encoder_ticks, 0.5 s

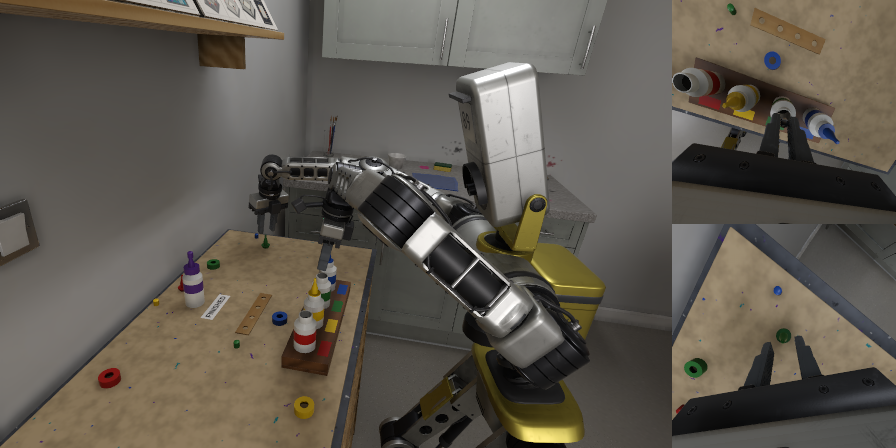R joints 107 42 -114 50 -81 83 -125, 589 -425 960, 11 -13 -98, -76 -66 0, 31. L joints 128 -5 -106 83 -59 77 -100, 393 -100 1036, 18 -1 -98, -2 -100 0, 12. Torso joints 350. Base. Camera 362 685 1481, 1 -91 -40, -100 -4 6
3264,2521,756,2614,1129,2997,626,31,3507,1995,847,2998,1373,2923,905,12,350,0,0,2048

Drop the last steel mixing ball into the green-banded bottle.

3260,2516,756,2605,1127,2991,627,31,3506,1995,847,2998,1373,2923,905,9,350,0,0,2048
